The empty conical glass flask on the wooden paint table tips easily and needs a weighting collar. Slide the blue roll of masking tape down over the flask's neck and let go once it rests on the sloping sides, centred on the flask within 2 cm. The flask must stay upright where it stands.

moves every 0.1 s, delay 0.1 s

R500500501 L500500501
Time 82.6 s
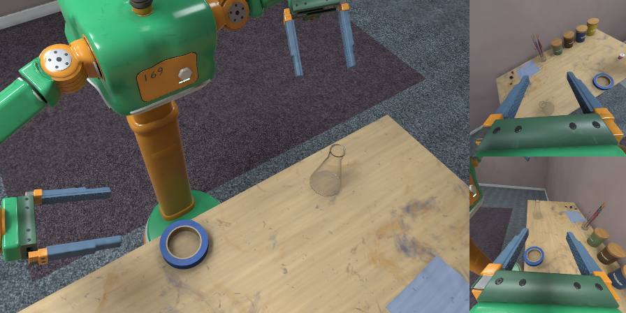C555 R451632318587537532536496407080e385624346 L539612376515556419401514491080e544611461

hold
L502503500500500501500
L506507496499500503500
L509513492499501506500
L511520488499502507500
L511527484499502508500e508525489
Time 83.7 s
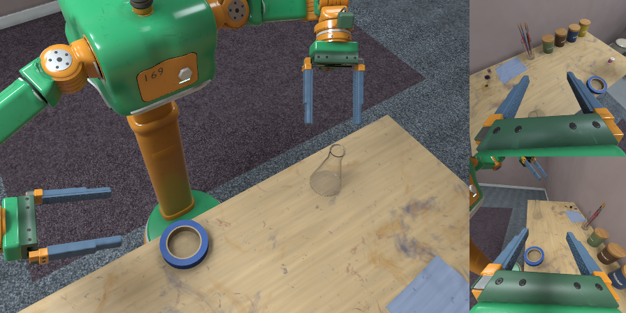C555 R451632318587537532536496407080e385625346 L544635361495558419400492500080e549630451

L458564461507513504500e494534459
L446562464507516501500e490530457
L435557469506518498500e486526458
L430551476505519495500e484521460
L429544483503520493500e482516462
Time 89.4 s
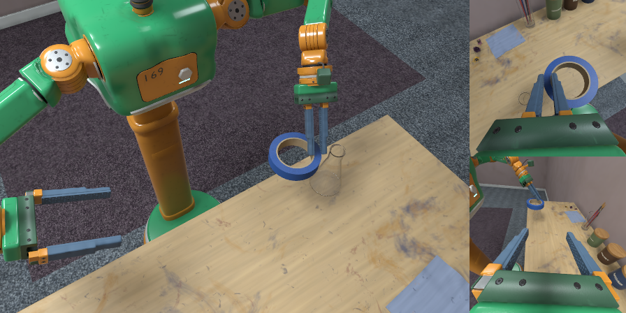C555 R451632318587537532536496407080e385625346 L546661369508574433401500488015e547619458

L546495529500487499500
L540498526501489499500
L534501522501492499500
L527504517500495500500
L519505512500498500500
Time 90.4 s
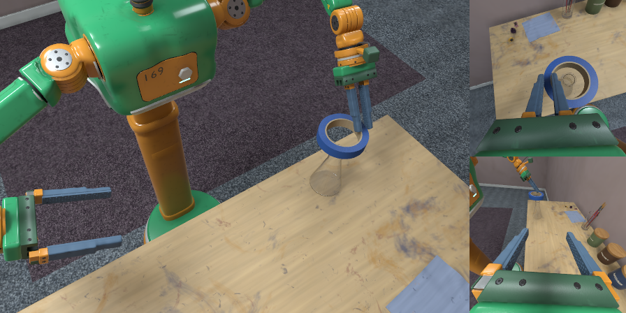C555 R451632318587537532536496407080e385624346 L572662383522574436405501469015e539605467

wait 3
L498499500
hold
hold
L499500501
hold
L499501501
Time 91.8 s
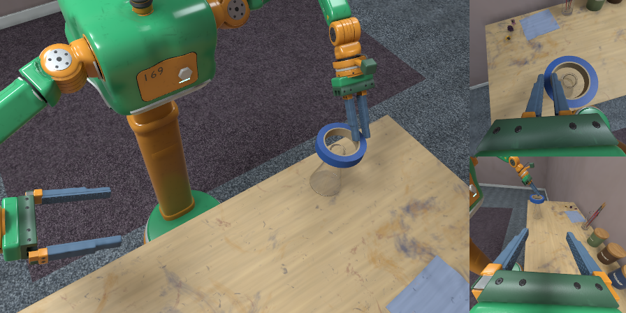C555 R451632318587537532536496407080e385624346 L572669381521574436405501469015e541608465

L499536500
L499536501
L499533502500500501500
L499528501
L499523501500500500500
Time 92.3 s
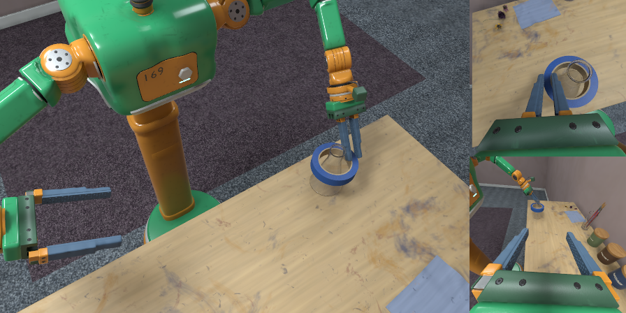C555 R451632318587537532536496407080e385624346 L572687380521574436405500469015e545616461

L498517502
L498511501
L499506502
hold
hold
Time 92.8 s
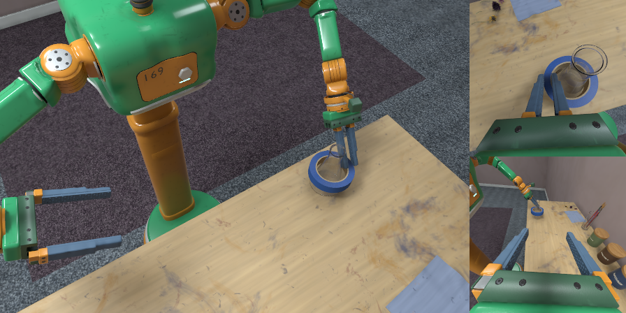C555 R451632318587537532536496407080e385624346 L572694381521574436405500469015e546621459

hold
L499500500
L499502500
L499503501
L499503501
L499503501
L499503501
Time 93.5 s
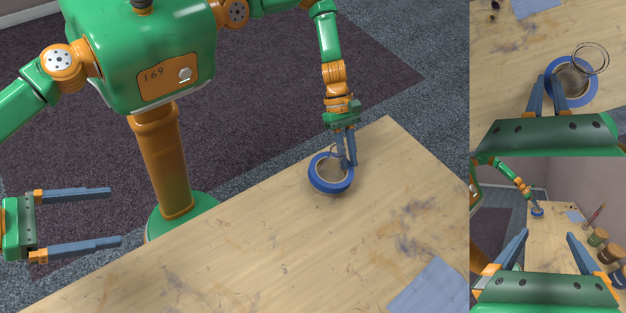C555 R451632318587537532536496407080e385624346 L572695380521574436405500469015e546622459

L499503501
L499503501
L499500501
hold
hold
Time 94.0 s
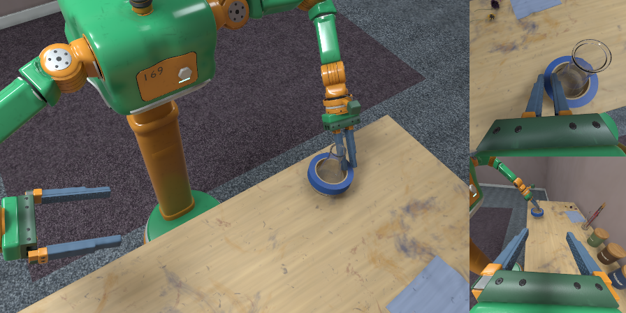C555 R451632318587537532536496407080e385624346 L572696380521574436405500469015e546623459

hold
hold
hold
L499500501500500500510
L499500501500500500505
L499499501
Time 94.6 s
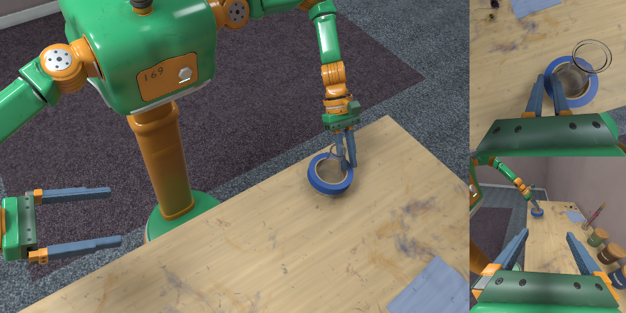C555 R451632318587537532536496407080e385624346 L572696380521574436405500469024e546623459

L499492505
L498485510
L499478516
L499475520500501500535
L500474520
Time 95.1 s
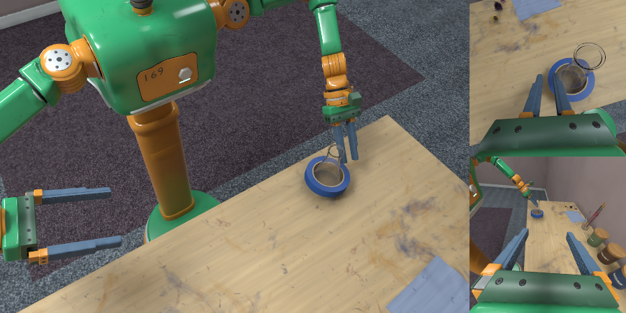C555 R451632318587537532536496407080e385624346 L571691384521574436405500469020e545616461

L501476519500500500500e489472507
L502477519500500500530e485485515
L502476519e482494521
L502477519e482498520
L502480517e484499517
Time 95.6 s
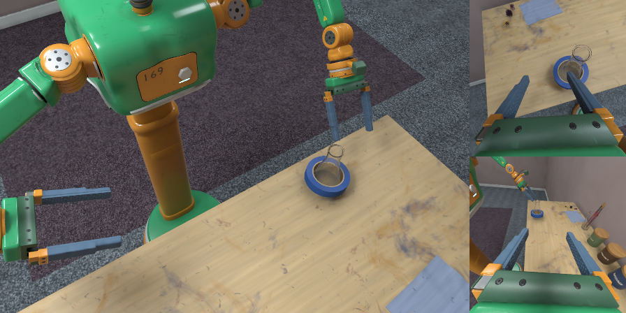C555 R451632318587537532536496407080e385624346 L572678394521574436405500469080e538604468

L501486513
L500493507
L500498503
L500500501
hold
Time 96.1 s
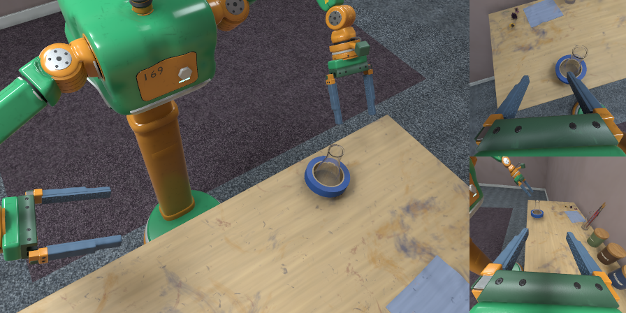C555 R451632318587537532536496407080e385624346 L573671399520574436405500470080e533603474

hold
hold
hold
hold
hold
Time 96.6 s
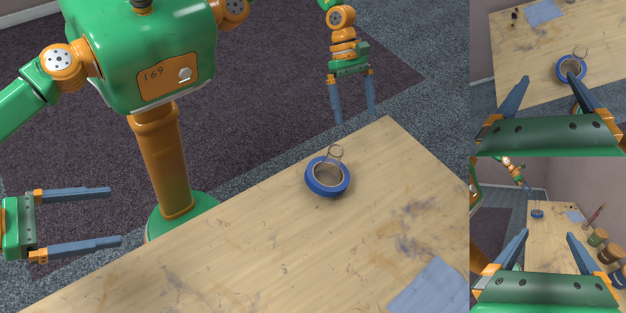C555 R451632318587537532536496407080e385624346 L573671399520574436405500470080e533603474

hold
hold
hold
hold
hold
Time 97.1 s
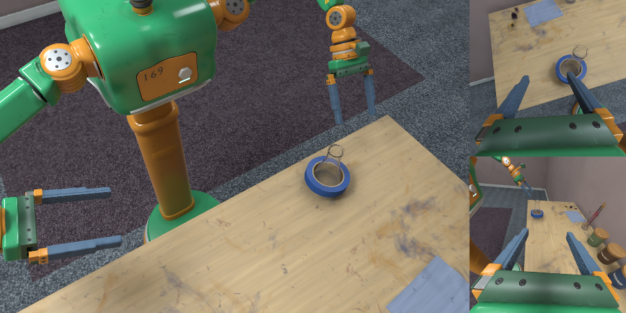C555 R451632318587537532536496407080e385624346 L573671399520574436405500470080e533603473

done
